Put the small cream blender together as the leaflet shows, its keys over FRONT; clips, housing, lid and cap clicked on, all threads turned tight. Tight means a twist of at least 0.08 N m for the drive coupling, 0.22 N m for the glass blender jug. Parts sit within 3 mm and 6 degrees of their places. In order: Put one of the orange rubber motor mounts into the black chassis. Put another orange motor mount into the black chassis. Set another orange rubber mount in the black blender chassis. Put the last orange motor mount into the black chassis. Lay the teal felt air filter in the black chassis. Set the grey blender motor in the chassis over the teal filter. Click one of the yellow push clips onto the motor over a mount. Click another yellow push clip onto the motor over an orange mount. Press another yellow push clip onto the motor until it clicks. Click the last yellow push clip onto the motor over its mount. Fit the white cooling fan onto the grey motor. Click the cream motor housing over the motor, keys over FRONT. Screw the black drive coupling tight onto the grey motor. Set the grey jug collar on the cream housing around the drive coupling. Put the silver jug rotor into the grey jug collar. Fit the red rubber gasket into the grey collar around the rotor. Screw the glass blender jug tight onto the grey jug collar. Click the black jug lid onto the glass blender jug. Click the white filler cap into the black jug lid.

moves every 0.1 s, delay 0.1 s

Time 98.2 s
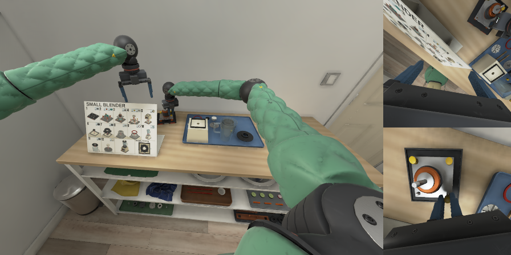C538 R460634459494599513591500541015e572557388 L434572398500600500590500543110e355543302

R501498499
hold
R500498499
hold
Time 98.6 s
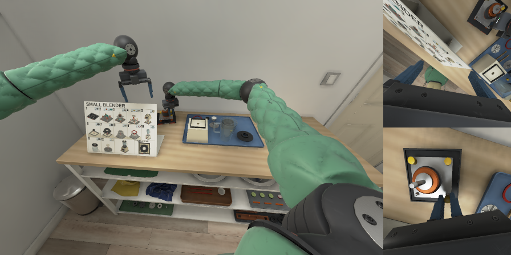C538 R460634459494599513591500541015e572557388 L434572398500600500590500543110e355543302

hold
R499502499
R499506499
R499509498500500499500
R500508498
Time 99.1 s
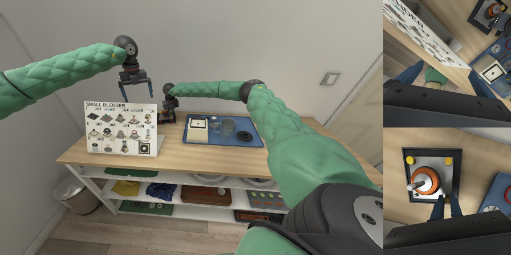C538 R460636459494599513591500541015e572558388 L434572398500600500590500543110e355543302

R500508498
R500508499
hold
hold
